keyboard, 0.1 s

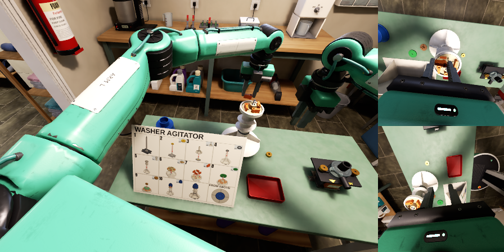R 349 359 365, 0 100 0, -13 0 -99, 37. L 246 396 553, -1 100 0, 97 1 -23, 32. Base. Camera 701, 0 73 68, 100 0 0

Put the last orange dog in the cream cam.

L> d1 f1 x2
